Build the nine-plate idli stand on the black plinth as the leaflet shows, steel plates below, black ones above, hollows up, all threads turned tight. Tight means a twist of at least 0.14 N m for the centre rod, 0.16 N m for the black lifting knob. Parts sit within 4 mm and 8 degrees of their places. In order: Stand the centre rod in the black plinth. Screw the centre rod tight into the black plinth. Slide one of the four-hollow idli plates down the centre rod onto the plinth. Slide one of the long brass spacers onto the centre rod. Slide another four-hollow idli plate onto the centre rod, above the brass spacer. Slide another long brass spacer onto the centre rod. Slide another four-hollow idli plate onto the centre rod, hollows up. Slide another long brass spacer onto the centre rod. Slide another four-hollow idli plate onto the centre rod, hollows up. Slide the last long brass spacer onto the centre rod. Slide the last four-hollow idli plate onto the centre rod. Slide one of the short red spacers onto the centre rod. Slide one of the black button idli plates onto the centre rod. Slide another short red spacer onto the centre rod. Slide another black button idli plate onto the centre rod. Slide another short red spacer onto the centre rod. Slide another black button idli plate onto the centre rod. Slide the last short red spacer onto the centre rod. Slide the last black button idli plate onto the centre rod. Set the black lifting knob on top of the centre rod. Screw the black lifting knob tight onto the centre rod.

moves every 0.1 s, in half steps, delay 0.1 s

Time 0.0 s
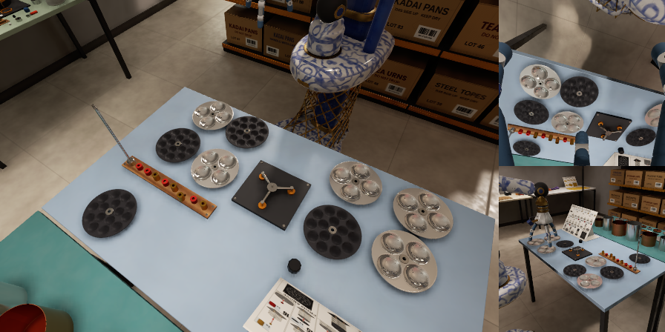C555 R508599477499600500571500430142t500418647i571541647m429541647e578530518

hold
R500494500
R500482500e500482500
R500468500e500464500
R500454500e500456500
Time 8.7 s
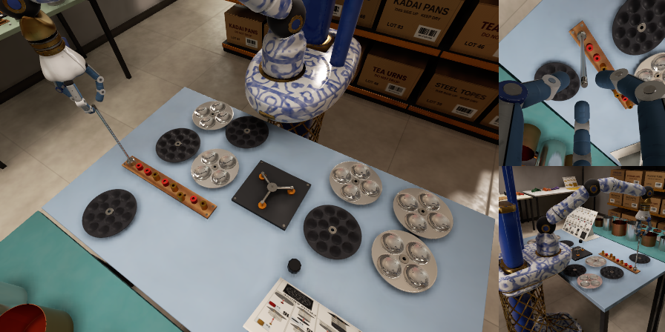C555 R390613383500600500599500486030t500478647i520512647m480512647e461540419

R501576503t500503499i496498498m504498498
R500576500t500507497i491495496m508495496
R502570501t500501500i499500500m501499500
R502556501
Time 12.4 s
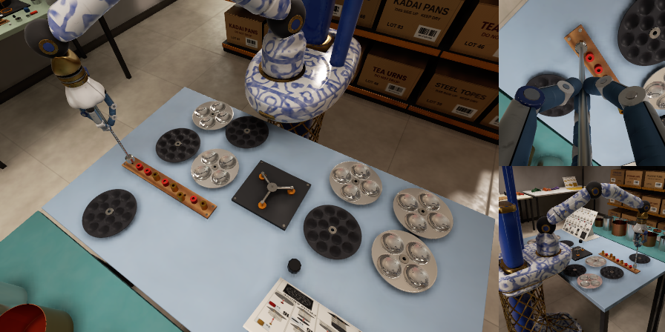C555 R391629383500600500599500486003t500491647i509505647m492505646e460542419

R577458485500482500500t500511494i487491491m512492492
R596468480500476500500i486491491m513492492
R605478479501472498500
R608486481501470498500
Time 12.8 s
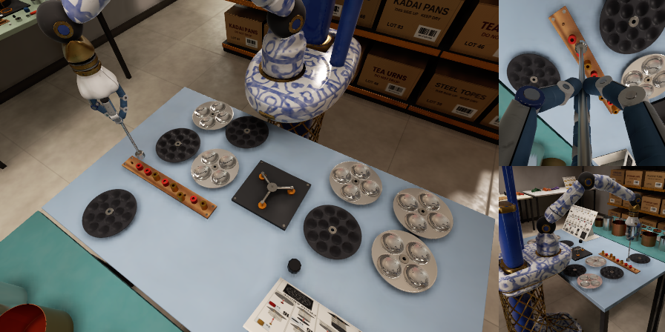C555 R410620379499600499600501500002t500491647i508505647m492505646e475526422

R610492477501468498500
R612496476501466498500
R612498477501466498500
R611498479501466498500
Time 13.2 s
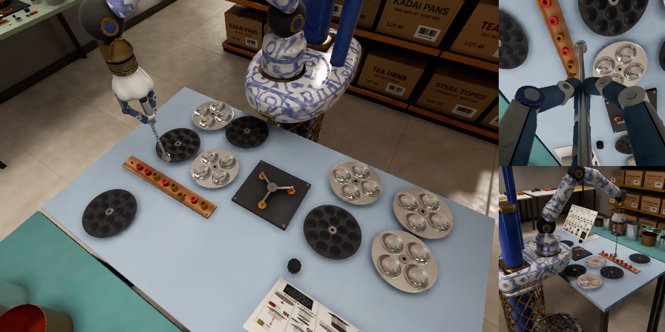C555 R433618374499600500597501524002t500491647i508505647m492505646e487518425

R611500479501466498500
R612502477501466498500
R610502477501468498500
R610502477501468498500
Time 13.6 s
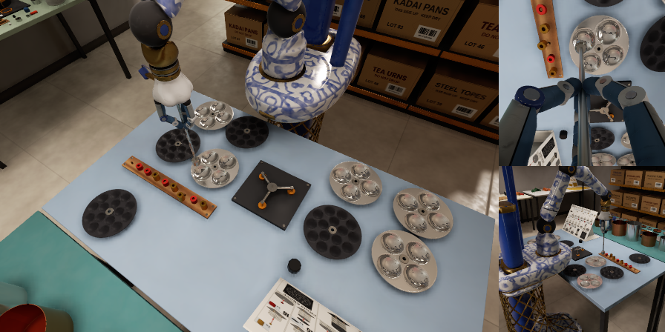C555 R454619370499600500589501545002t500491647i508505647m492505646e495514426

R610502477501468498500
R610500477501468498500
R610500477501472498500
R609500479499478497500
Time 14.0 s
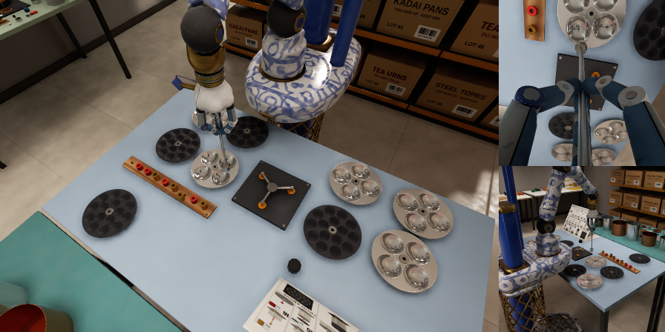C555 R481619365499600500574501567002t500491647i508505647m492505646e506511427

R598500481499486497500
R580500483501492498500
R557500488501496498500
R537500492
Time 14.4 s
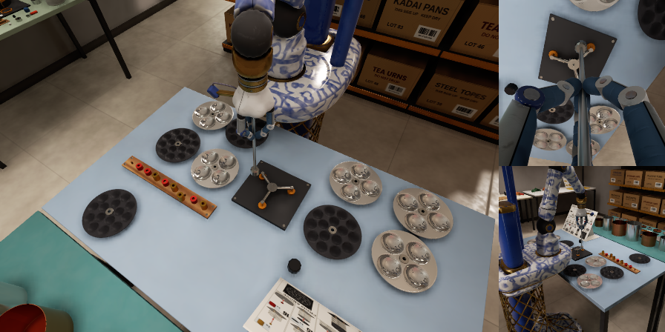C555 R499620361499600500568501573002t500491647i508505647m492505646e509510427

R518500496
hold
hold
hold
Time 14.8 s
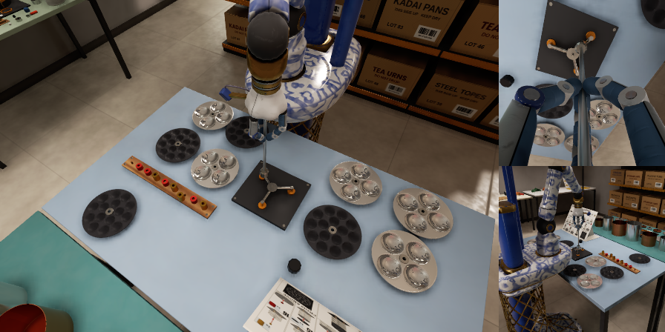C555 R504620360500600500567500574002t500491647i508505647m492505646e510510426

R504498495
R510500489
R517504481
R524506474i486492492m512491492
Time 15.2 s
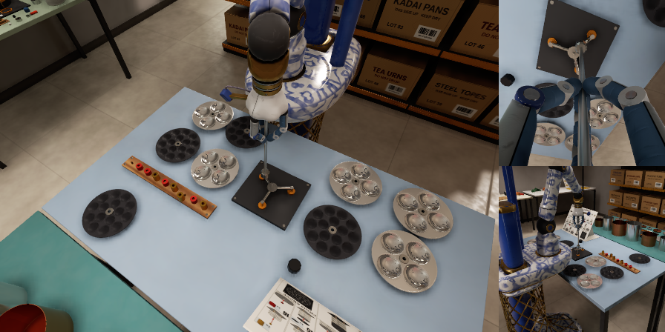C555 R505620358500600500567500574002t500491647i508505647m492505646e509511424

R521508476
R517510481e505506479
R510510489e505504485
R506506496
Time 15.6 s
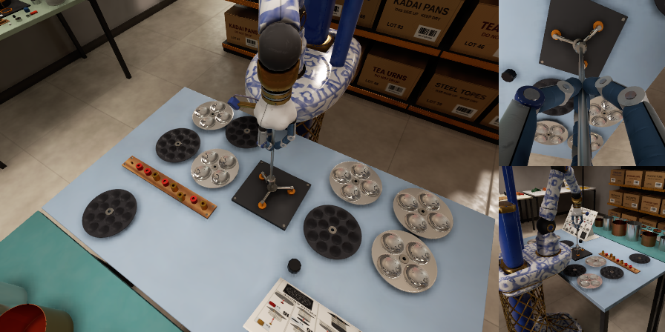C555 R509622354500600500567500574002t500491647i508505647m492505646e509512420

R500502500
hold
R500500500
hold
hold
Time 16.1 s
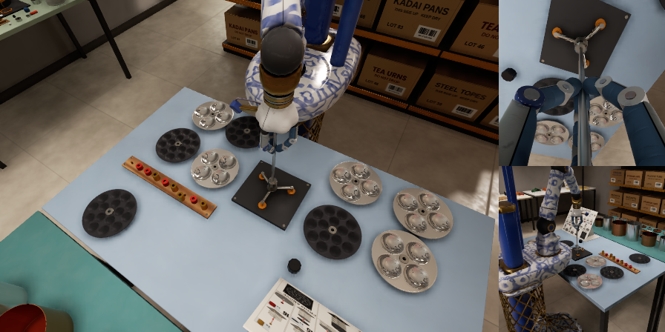C555 R510623353500600500567500574002t500491647i508505647m492505646e509513419

R500504500
R500508500
R498510499
R499510502
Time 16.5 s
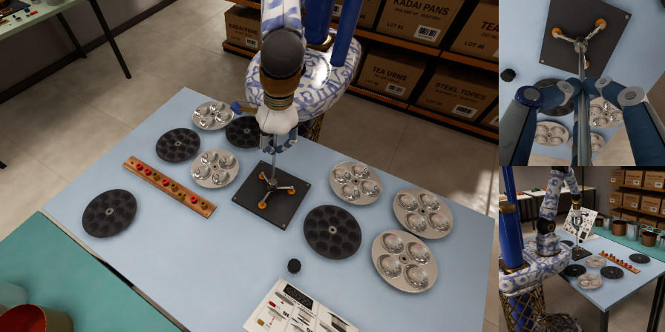C555 R510625353500600500567500574002t500491647i508505647m492505646e509513418

R499510502
R500510500
R500510500
R499498502i488492492m514492491
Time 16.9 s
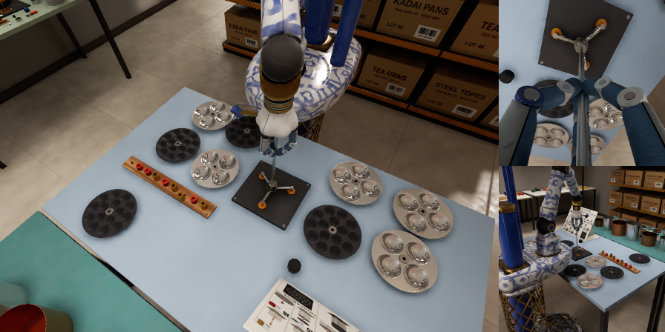C555 R510626353500600500567500574002t500491647i507505647m491505647e509514417

hold
hold
R497498501
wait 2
R497498501500516500500
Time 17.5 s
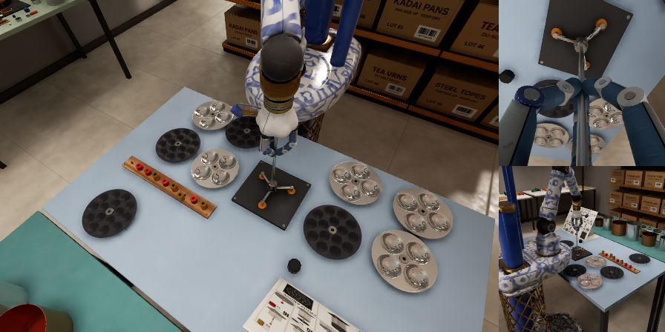C555 R510626353500600500567500574002t500491647i507505647m491505647e509514417

R497498501500536500500
R497498501499566502500
R497498501501594503500
R497500501502608501500
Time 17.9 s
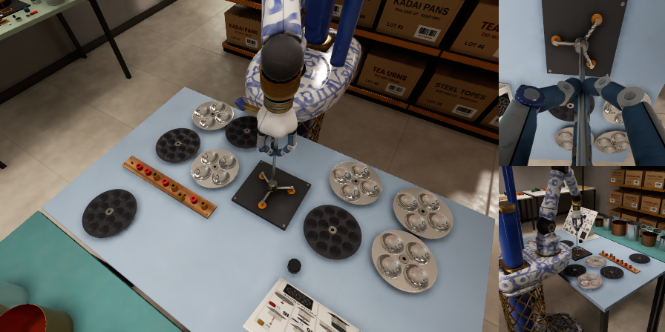C555 R510626353500600500589500546002t500491647i507504647m491506647e510513417

R497500501500612500500
R497498501499612502500
R497498501501612503500i487494492m513489491
R498500499502612501500
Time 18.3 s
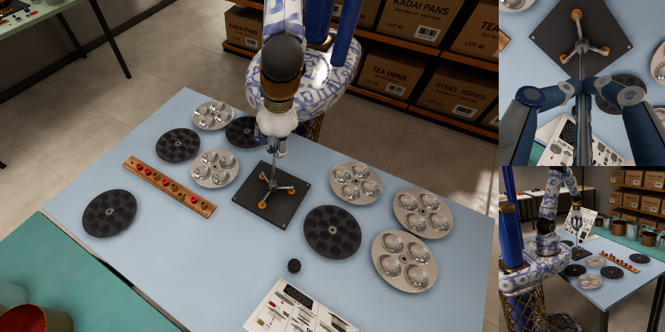C555 R510626353500600500590500457002t500492646i509503647m492507647e514513417

R498500499500612500500i485495491m512487490
R498498499499610502500
R498498499499612502500i484497491
R496500499500612500500
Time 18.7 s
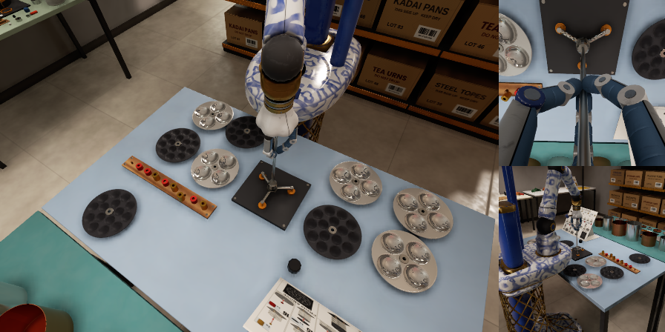C555 R510626353500600500541500409002t500492646i510503647m493507646e516513417

R496498501500612500500i483497491m510487491
R496498499499612502500
R496500499499610502500
R496498501500610500500i482498491
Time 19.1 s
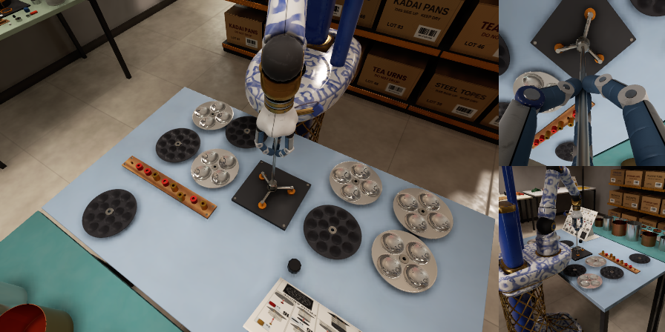C555 R510626353500600499452499412002t500491646i510503647m493505646e519513416

R496498501500612500500
R496500501502612501500i481499491m509488493
R496500501501612503500
R496498501499612502500
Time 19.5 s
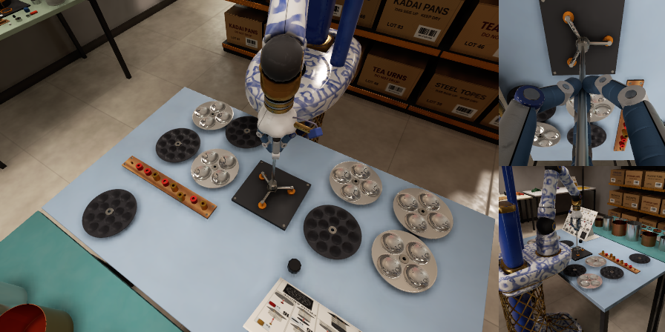C555 R510626353500600500406500466002t500491647i509504647m493504646e521513416

R496500501499610502500
R496500501500612500500t501512494i486495492
R496500499500612500500i498491497m511492493
R494500498499612502500i505491500m511500494
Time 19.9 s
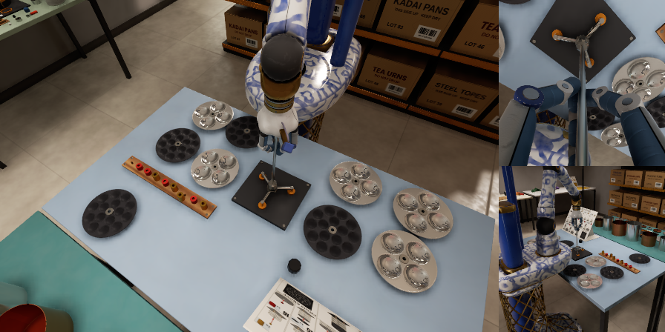C555 R510626354501600500411501545002t500490647i496507642m492497644e524513416

R494500498499612502500e525504494
R492500497499612502500t500513493i505490500m510501495
R491500497501608503500i504488499
R491500497501590503500
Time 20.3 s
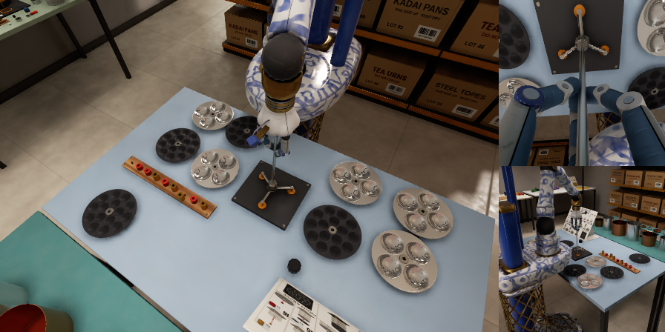C555 R511626354501600500480500598001t500490647i499507643m493498644e530514415

R490500499499566502500i504486499m510501496
R490500499499536502500t499513493i503485498m512499495
hold
Rt499514492
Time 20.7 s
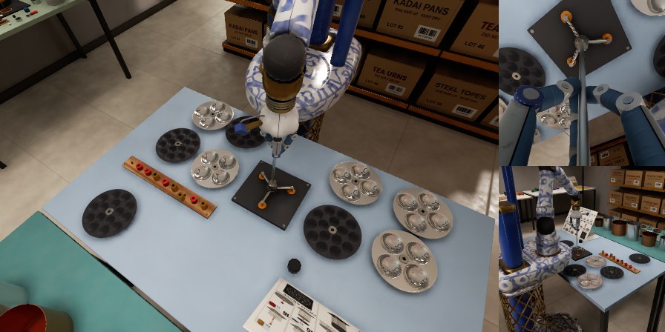C555 R511626353500600500511500599000t500490647i499507644m493499644e531514415

hold
R489500500500498500500t499511494i500492498m509499495
R489500500500486500500t500504498i500496499m503500498
R489498500500468500500t500499500i501500500m500501500
R489492500500434500500t500498500i502500500m499501500
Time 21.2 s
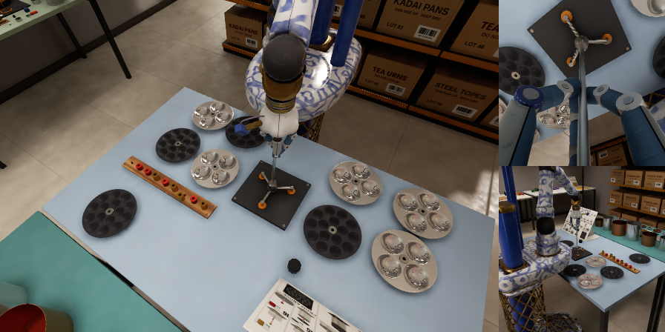C555 R511626353500600500507500600001t500490647i498508643m492499644e531514415

R492488499500406500500t500498500i504500501m499501500
R496488501500394500500t500498500i504500501m501502499
R498488499501388498500t500495499i508502501m499504499
R500486500501390498500t500493499i512501502m496507500
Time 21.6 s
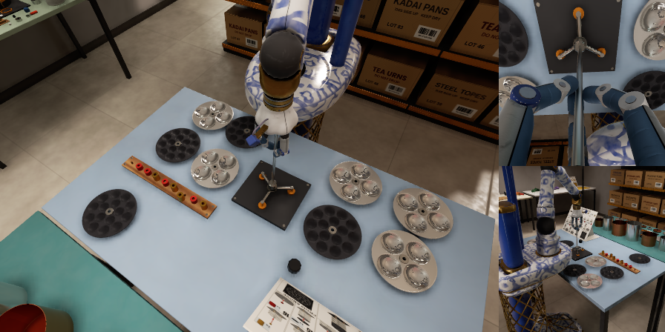C555 R510624353500600500449500586007t500487648i501509644m487500646e527513416

R500486500500390500500t500495499i511500502m495509500
R500488500500390500500t500499500i508499502m498506501
R500488500501392498500i505499501
R500488500501392498500
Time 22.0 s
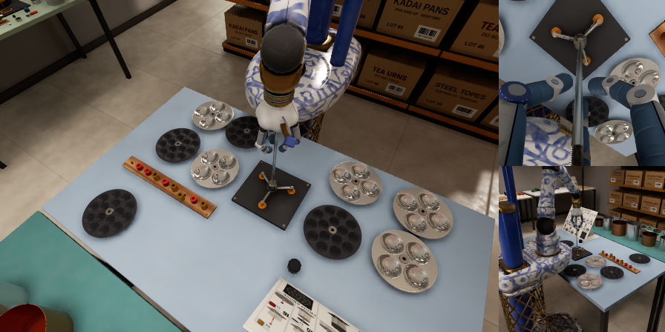C555 R510621353499600500401499511019t500481647i513509646m484509646e523512419

R500488500501392498500
R500488500501392498500
R500488500501390498500
R500488500501390498500
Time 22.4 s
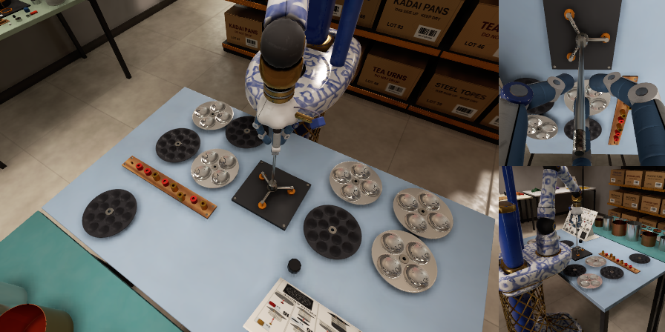C555 R510619353500600500417500444020t500482647i515509646m484509646e521512420

R500488500500392500500
R500488500500392500500
R500488500501390498500
R500488500501390498500
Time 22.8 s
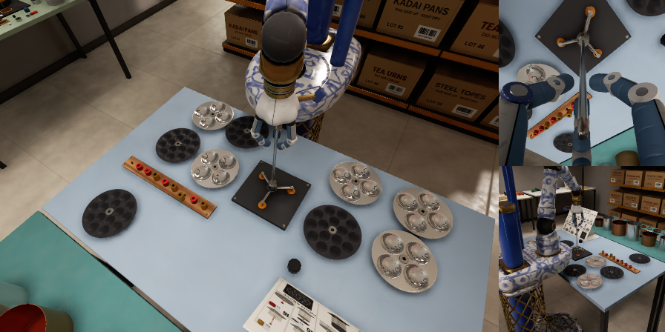C555 R510616353499600500483500401020t500482647i515509646m484509646e519511422

R500488500501392498500
R500488500501392498500
R500488500500392500500
R500488500500392500500
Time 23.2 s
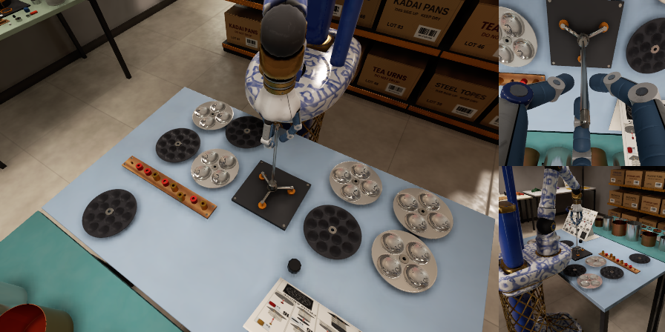C555 R510614353500600500568500426020t500482647i515509646m484509646e517510423

R500488500501390498500
R500488500501392498500
R500488500500392500500
R499488502500390500500
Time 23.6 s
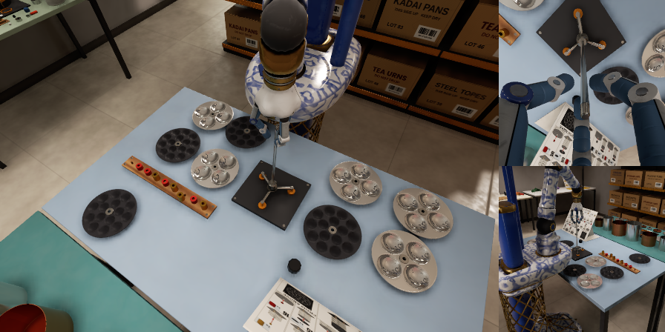C555 R510611353500600500600500498020t500482647i515509646m484509646e516510425

R500488500501392498500
R500488500499392497500e502500505
R500488500499394497500
R500490500500412500500
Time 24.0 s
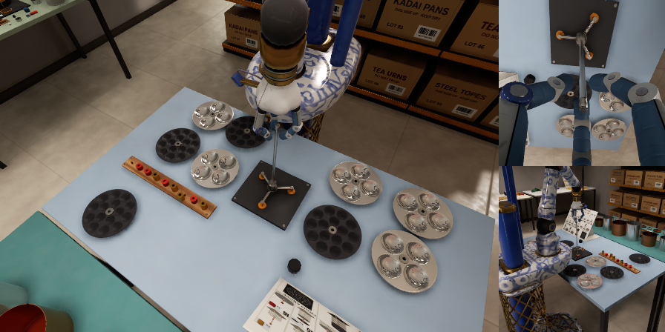C555 R510609353500600500577500563020t500482647i515509646m484509646e516510426

R498494499500438500500
R500496500500466500500
hold
hold
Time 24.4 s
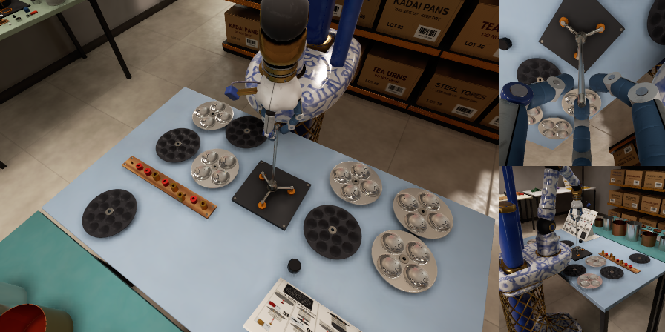C555 R510607353500600500539500592020t500482647i515509646m484509646e516510426

hold
R502500501500506500500t500503500i498499500m501499500
R504500501500512500500t500505500i496498500m503498500
R504500499500514500500t500505500
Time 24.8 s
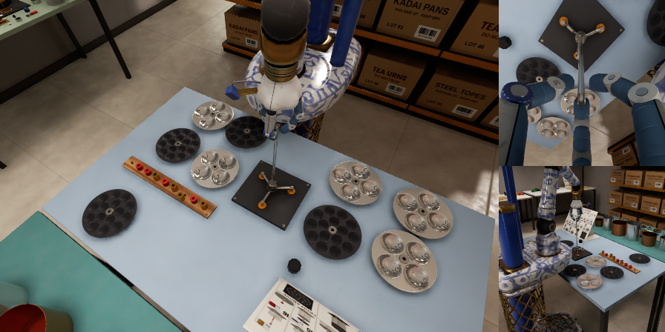C555 R510607353500600500539500592019t500483647i515509646m484509646e516510426

R504500499500514500500t500505500i496498500m504498500
R504500501500514500500t500505500i496497500m504498500
R502500501500520500500t500505500i496497500
R500500500500534500500t500500499i496497500m504498500
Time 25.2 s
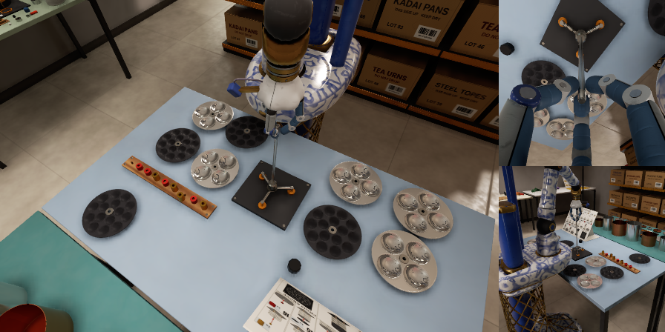C555 R511607353500600500550500586008t500488647i510506647m489506646e516510426

R500500500500550500500t500500499i499500500m504498500
R500500500500574500500i500500499m504498500
R500500500500596500500m504498500
R500500500501606503500t500505498i493496497m504498498
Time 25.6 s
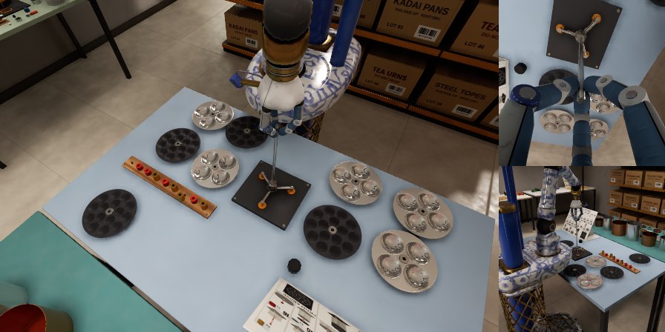C555 R511607353500600500578500563006t500488647i510505647m492505647e517510426

R499500502501608503500t500509496i488493494m508494494
R499500502500608500500t500512493i485491491m512491490
R499500502500610500500t500512494i486492492
R500498500500608500500i487494493m511490492
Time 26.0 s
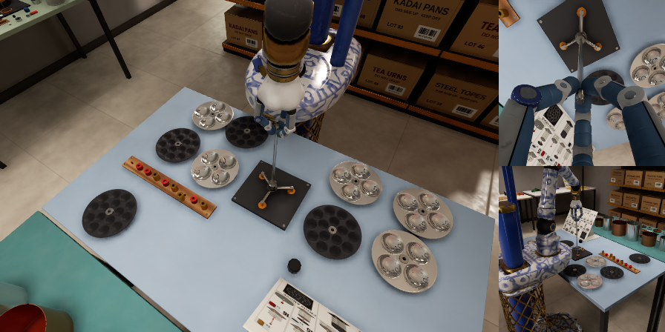C555 R511607353500600500599500489002t500489647i507503646m494506646e517510426

R500498500499608502500m510489492
R499498502499608502500
R501498503502608501500
R499498502500608500500
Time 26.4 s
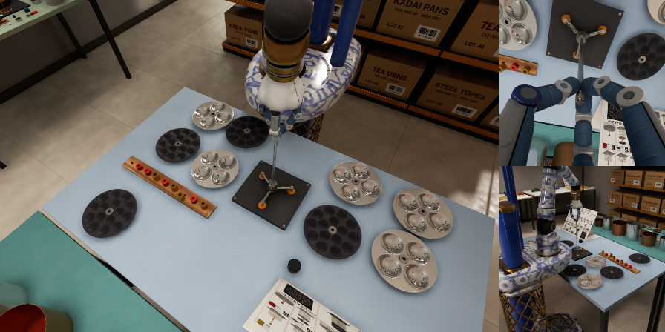C555 R511607353500600500553500415002t500489646i507504646m494506646e518510426

R499498502500608500500i487494492m510487491
R501498503500608500500
R501500503500608500500
R501498503500610500500
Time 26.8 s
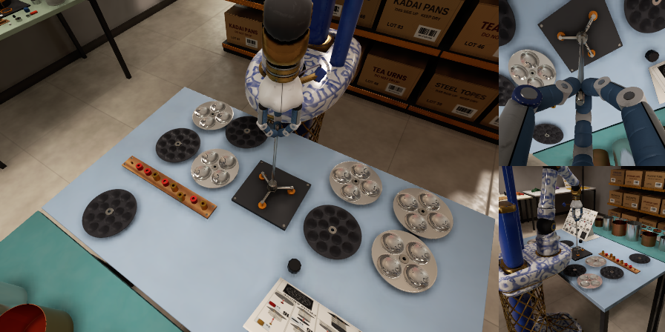C555 R511608353500600500486500401002t500490646i507504646m493506646e519510426

R501498503502610501500m509486491
R501498503502608501500
R503498503499608502500
R503498503499610502500
